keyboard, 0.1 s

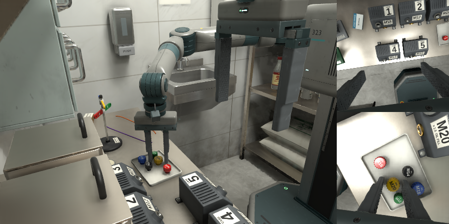R -51 455 665, 0 100 0, -100 0 8, 42. L 128 154 371, 0 100 0, -43 0 90, 128. Camera 480, -2 39 92, 100 4 0

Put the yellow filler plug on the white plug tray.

R> r6
